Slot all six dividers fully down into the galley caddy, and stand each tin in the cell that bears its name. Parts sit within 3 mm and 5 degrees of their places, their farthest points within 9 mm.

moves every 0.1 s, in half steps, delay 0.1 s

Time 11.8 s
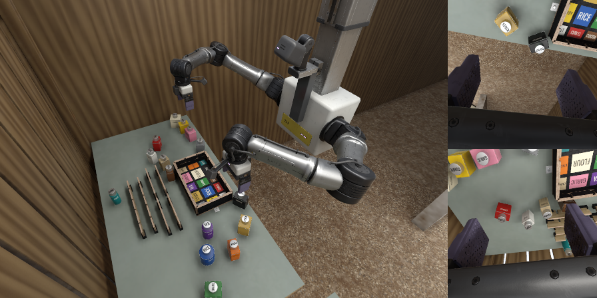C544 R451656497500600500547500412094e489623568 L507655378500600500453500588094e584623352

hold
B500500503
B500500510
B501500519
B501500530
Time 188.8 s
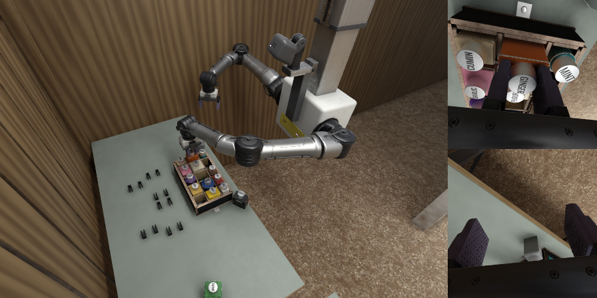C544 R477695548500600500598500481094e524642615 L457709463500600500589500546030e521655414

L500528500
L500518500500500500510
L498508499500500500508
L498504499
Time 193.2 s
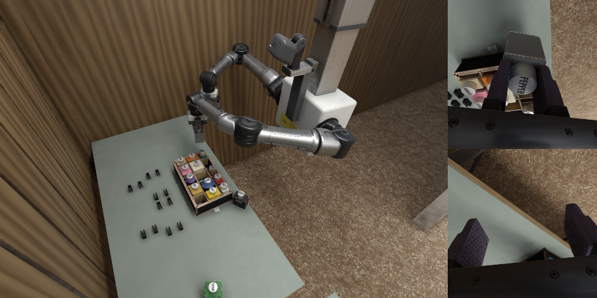C544 R477696549500600500598500481094e524642615 L465694492500600500600500510030e521645430

L508478392501488498500
L508492390500488500500e515490396
L509500389498488499500e520492402
L509500389498488499500e522496409
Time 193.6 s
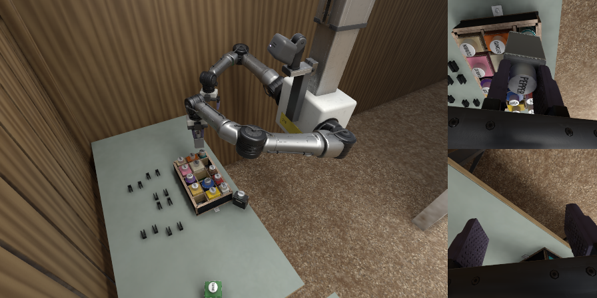C544 R477695548500600500598500481094e524642615 L466685472500600501598500518030e523641410

L508500390501490498500e528502410
L506500390501488498500e530500417
L506500390500488500500e536498418
L508500390500488500500e537502423
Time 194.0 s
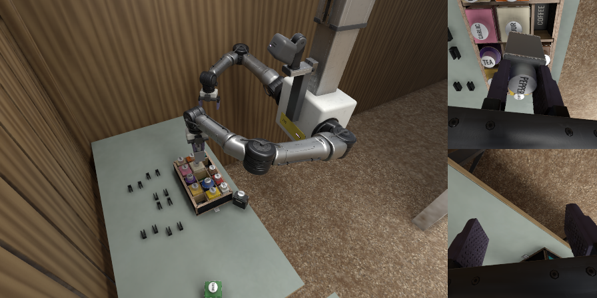C544 R477695548500600500598500481094e524642615 L468685446500600501596500528030e529641391

L509500389500488500500e540502426
L507502388500488500500e541504432
L506508390500488500500e539504440
L507518394498488499500
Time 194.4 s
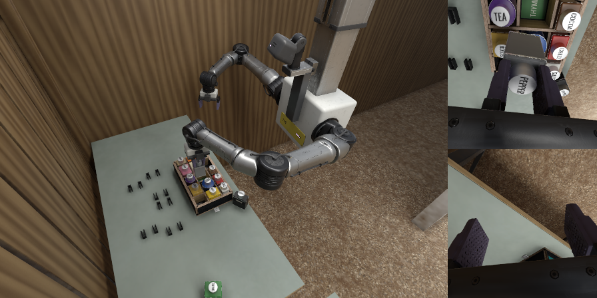C544 R477695548500600500598500481094e524642615 L470685425500600501594500535030e537641375

L507536409498488499500
L507554427500490500500
L503558457500492500500
L500548484
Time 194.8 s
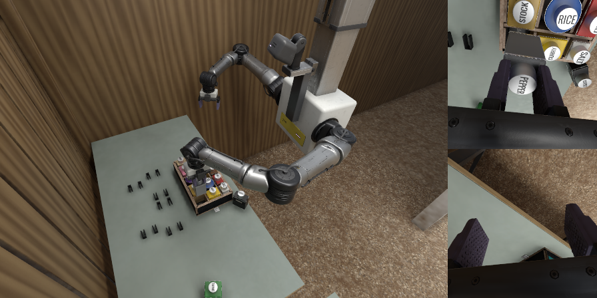C544 R477696548500600500598500481094e524642615 L471693403500600500590500544030e544646365

L498526499500498500500
hold
hold
hold
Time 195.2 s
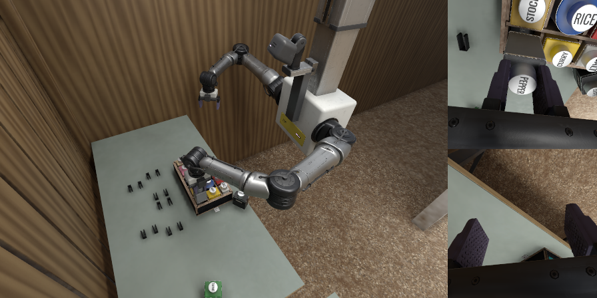C544 R477695549500600500598500481094e524642615 L472699401500600501589500546030e545649364

hold
L499508502
L499518502
L499528502
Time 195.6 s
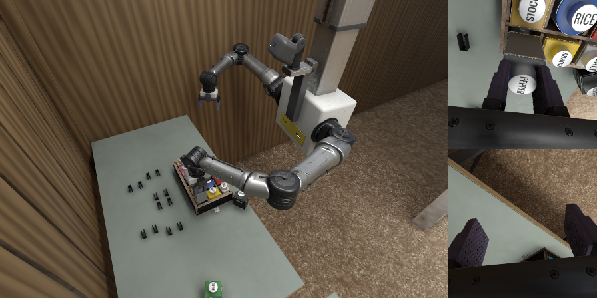C544 R477695548500600500598500481094e524642615 L472700401500600501589500546030e544650364

L499532502e498512501
L500538500e498512501
L500540500
L500542500
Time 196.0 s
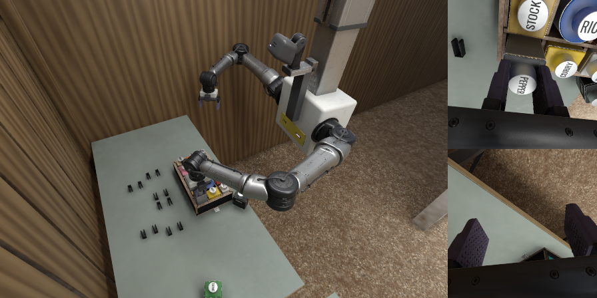C544 R477695548500600500598500481094e524642615 L471706401500600501589500546030e544652364

L500540500
L500530500
L500518500499500502510
L500508500499500502508
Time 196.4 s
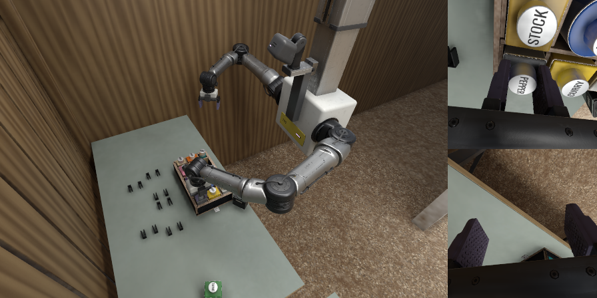C544 R477696548500600500598500481094e524642615 L471714401500600501589500546030e544657364

hold
L501502498
hold
hold
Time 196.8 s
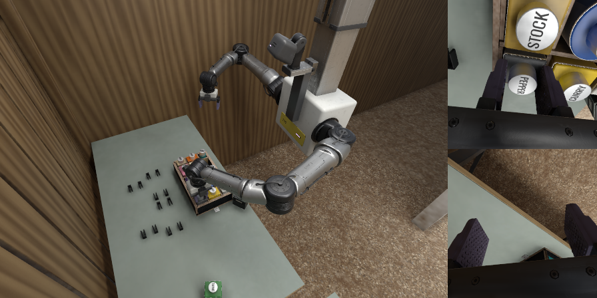C544 R477695548500600500598500481094e524642615 L472715401499600500589501546036e544657364

hold
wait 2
L500476500500504500500
L502454501500512500500
L519448499500522500500
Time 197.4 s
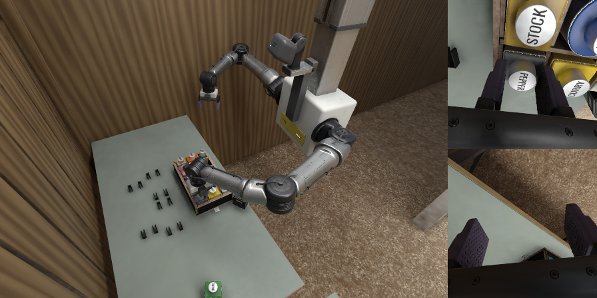C544 R477696548500600500598500481094e524642615 L472714401499600500589500545038e544657364

L539460500499532498500
L556478498499538498500e533478467
L565492498500540500510
L568498499500538500500
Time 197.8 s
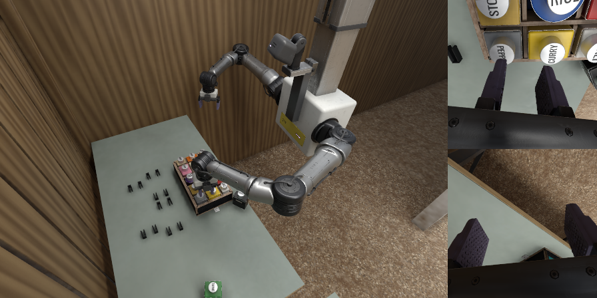C544 R477696548500600500598500481094e524642615 L479706401500600500597500525038e548652359

L568498499500538500500
L566498499501538498500
L566498499501538498500
L566498499501538498500
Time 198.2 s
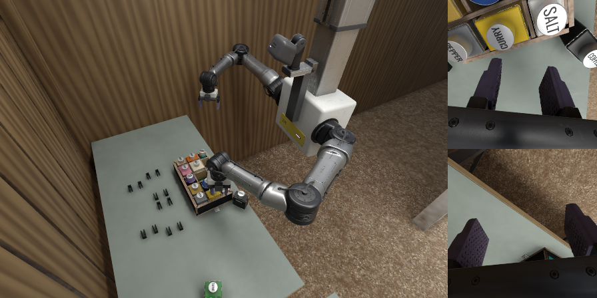C544 R477695548500600500598500481094e524643615 L495705401500600500600500494048e558651351

L566500499500538500500e543492472
L566500499500538500500
L565502498501538498500
L552516499501534498500
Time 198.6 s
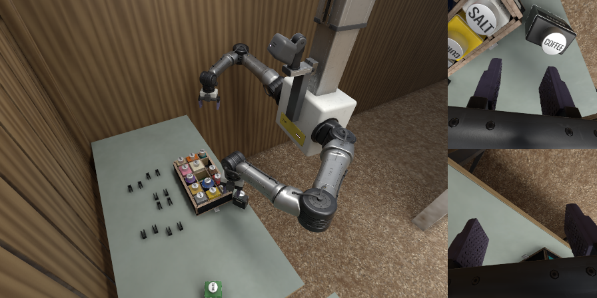C544 R477695548500600500598500481094e524642615 L509705401499600500594500466048e567650345

L535526501500528500500
L516520500500518500500
hold
L500500500
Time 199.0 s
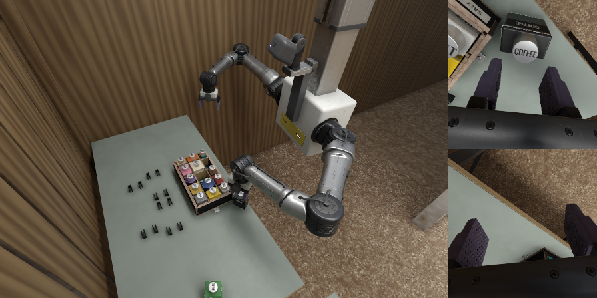C544 R477696549500600500598500481094e524642615 L515708401500600500587500450048e572652342

hold
L501502502
L504510509
L508522517
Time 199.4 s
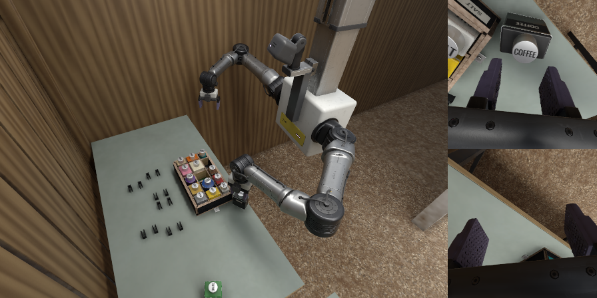C544 R477695548500600500598500481094e524642615 L515709401500600500587500450048e572652342

L509532519500502500500
L508534517501502498493
L506528510
L503520503500500500460
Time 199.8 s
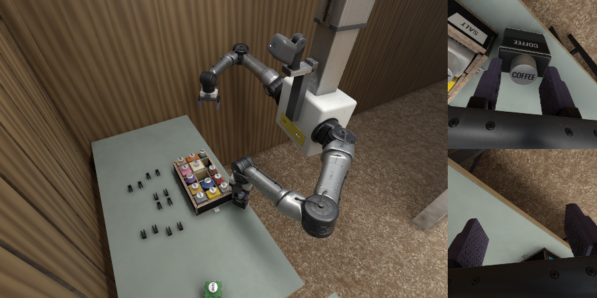C544 R477695548500600500598500481094e524642615 L517714404500600500586500450048e570656343

L500512500499500502460
L500508500500500500463
hold
hold
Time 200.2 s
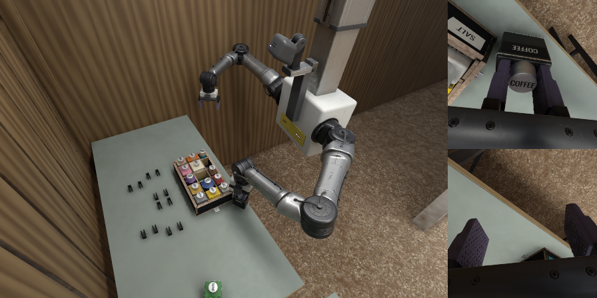C544 R477695548500600500598500481094e524642615 L517717405500600500586500450030e570657343

L500478500500502500500
L500450500500506500500
L498418499500510500500e504454499
L498402501500514500500e504444501
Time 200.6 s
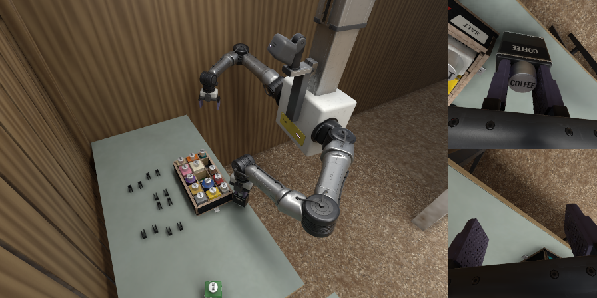C544 R477696549500600500598500481094e524642615 L517710405500600500585500447030e570655343

L488398513500518500500
L478406529500518500500
L460426551500518500500
L445450568500518500500
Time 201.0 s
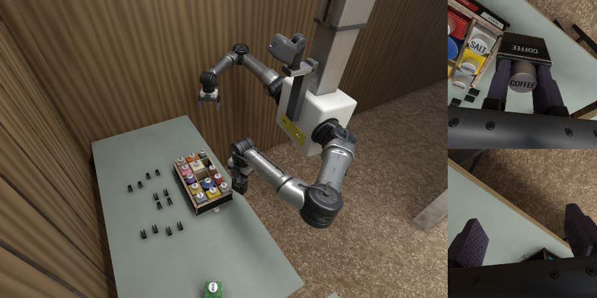C544 R477696548500600500598500481094e524642615 L514690409500600500578500437030e568644345

L437474581500518500500e419480563
L434490584500518500500e420486570
L434498584500518500500e422494575
L434500584502518501500e428498578
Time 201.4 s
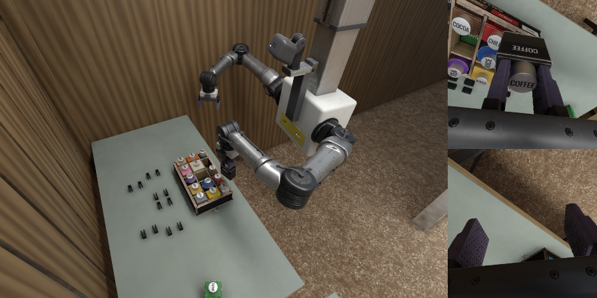C544 R477695548500600500598500481094e524642615 L503685423501600500570499428030e552640358

L434500584501518502500
L434502584499518502500
L434510584499518502500
L435520580500518500500
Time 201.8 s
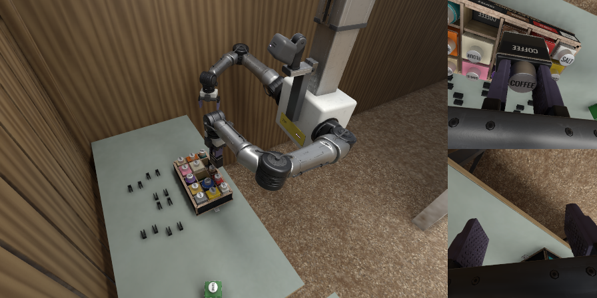C544 R477696548500600500598500481094e524642615 L489685441501600500560499420030e537640375

L445540568500516500500e459522576
L459556553501516502500e467528562
L476558529501512502500
L492548508499508502500
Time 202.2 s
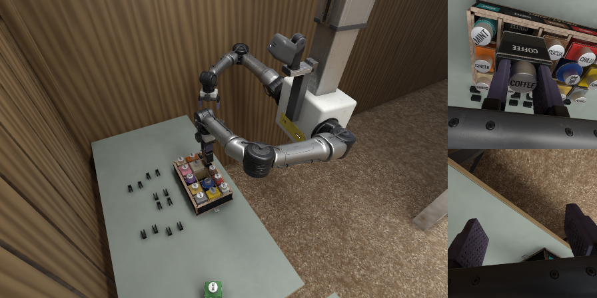C544 R477695549500600500598500481094e524642615 L477694457500600500548500412030e528644392

L499528498
hold
hold
hold
L500508500
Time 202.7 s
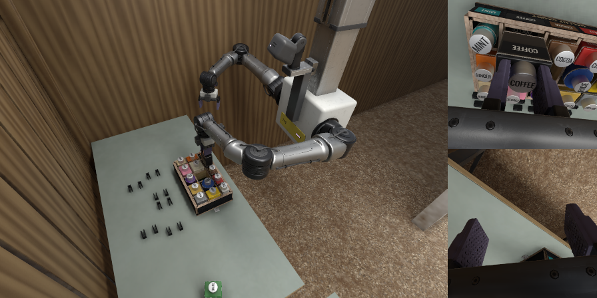C544 R477695548500600500598500481094e524642615 L476699457500600499546500411030e527648393

L500518500501500498500
L500528500
L500530500
L500536500
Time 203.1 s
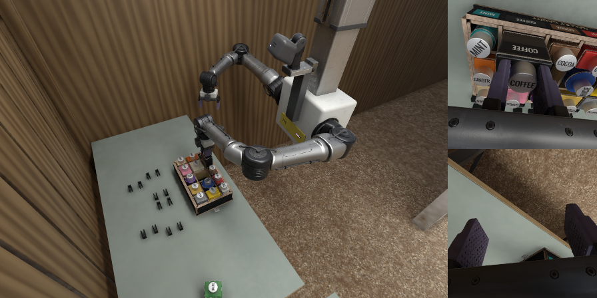C544 R477696548500600500598500481094e524642615 L476702457501600500546499411030e527650393

L500540500
L500542500
L500540500
L500530500e500510500
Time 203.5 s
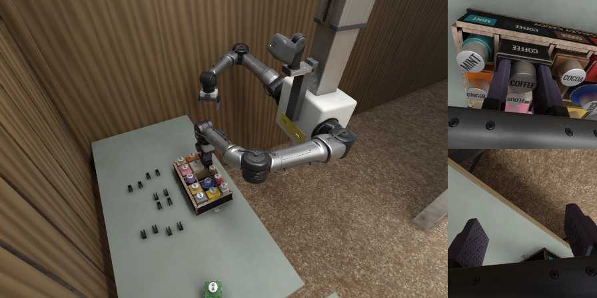C544 R477695548500600500598500481094e524642615 L476710457501600500546499411030e526655393

L500518500500500500510
L500508500500500500508
L500504500
hold
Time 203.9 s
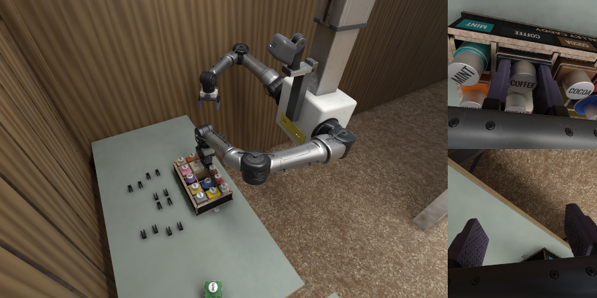C544 R477695548500600500598500481094e524642615 L476715457501600500546500411030e526657394

hold
hold
hold
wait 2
L500474500500498500500
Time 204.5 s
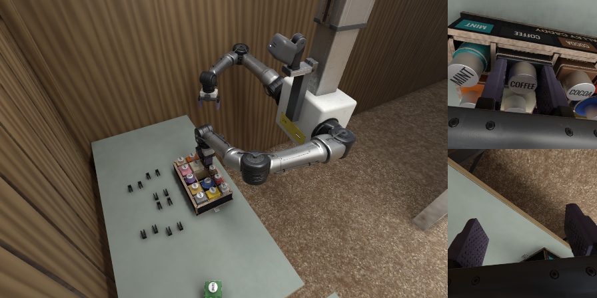C544 R477695548500600500598500481094e524642615 L476715457501600500546499411038e526657394

L500450492500496500500
L502448459500488500500
L504466422500482500500
L508484399500478500500e536484425
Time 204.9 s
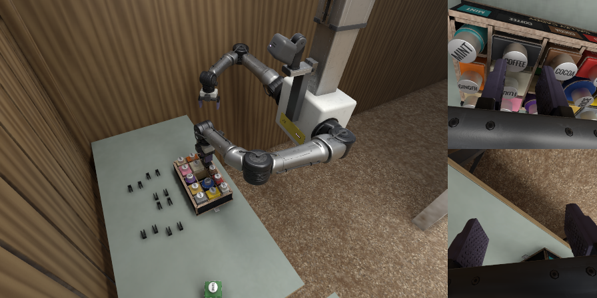C544 R477695549500600500598500481094e524642615 L477707452501600500551499414038e528653391

L510494391500478500510e541486424
L508498390500478500500
L508500392500480500500
L508500392500478500500
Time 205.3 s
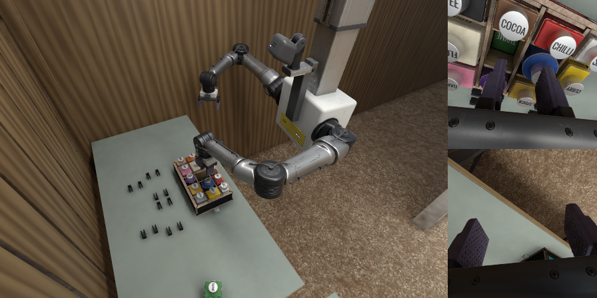C544 R477695548500600500598500481094e524642615 L478705429500600500564500423040e536651375

L510500391500478500500
L508500390500478500500e547494446
L508500392500478500500
L508498392500478500500
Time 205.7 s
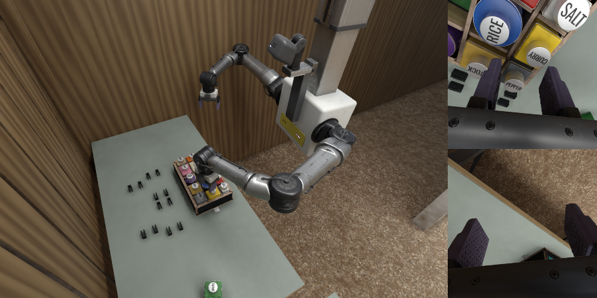C544 R477696548500600500598500481094e524643615 L480705409500600500574500433048e546651362

L508498392500480500500
L508500392498480499500
L508500392498478499500e542498468
L508498392500478500500e536496472
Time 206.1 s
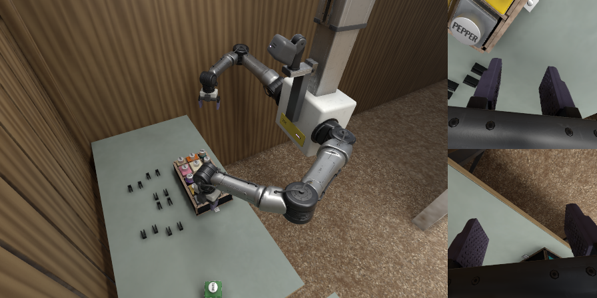C544 R477695548500600500598500481094e524643615 L482705383500600500585500447048e556652353

L508498392500478500500e533500476
L508500392500478500500e530506479
L508500392500478500500e525500484
L508500392500478500500
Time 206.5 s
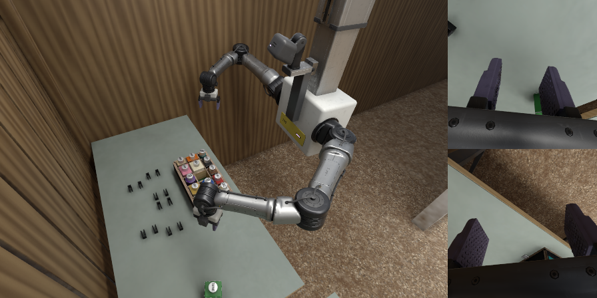C544 R477695548500600500598500481094e524642615 L484705361500600501592500461048e563652347

L508498390498480499500
L508498390498480499500
L510500393500478500500
L508500392499478502500
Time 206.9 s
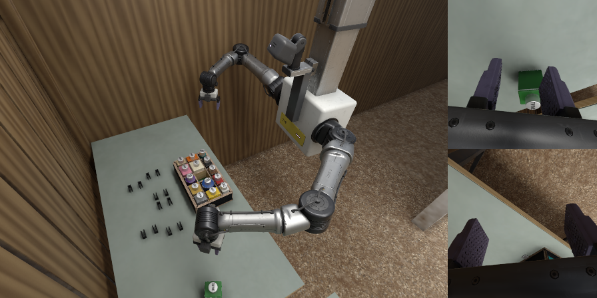C544 R477695548500600500598500481094e524642615 L485705337501600501597499476048e566653345

L508500392498478501500
L507500396498478499500e470504521
L505502402498480499500e450506532
L503512426500484500500e449512536
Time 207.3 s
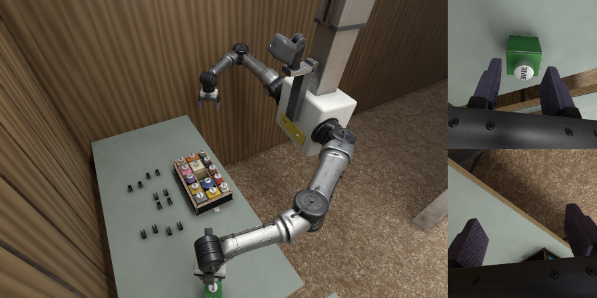C544 R477695548500600500598500481094e524642615 L487705315500600501600500492048e563655347

L501526457500488500500
L501522482
L499512496498498499500
hold
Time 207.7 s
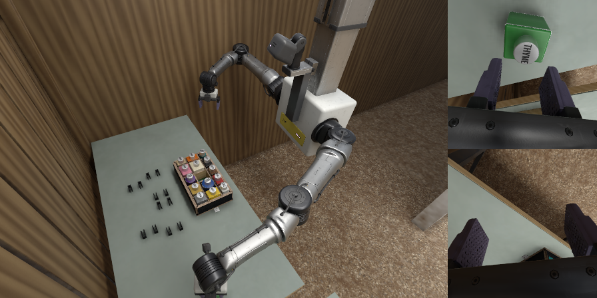C544 R477695548500600500598500481094e524642615 L488708307500600501600500499048e554658354

hold
L499510510499498502500
L499520518499496502500
L503532521500496500500
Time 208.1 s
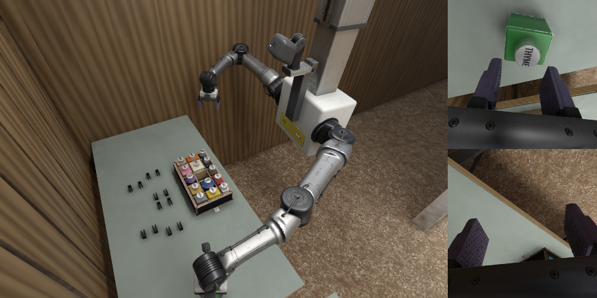C544 R477695548500600500598500481094e524642615 L488710308500600500600500500048e555658353

L501534519500496500493
L501530513
L501520504500498500460
L500512500500500500460
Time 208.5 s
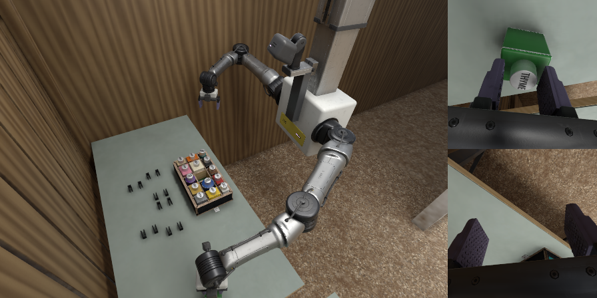C544 R477695549500600500598500481094e524642615 L488716311500600500600500503038e559660350

L498506499500500500467
hold
L500506500
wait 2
L500478500
